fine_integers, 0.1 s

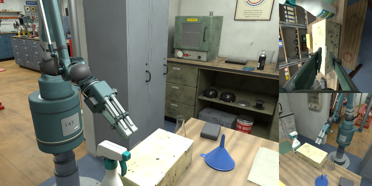R 688 -131 148, 79 -1 -61, -61 0 -79, 30. Camera 1131 -639 552, -56 75 -35, 80 60 0
68832,-13095,14778,-16752,16806,-8285,2992

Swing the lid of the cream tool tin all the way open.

69613,-13135,14078,-16784,16804,-8267,2992
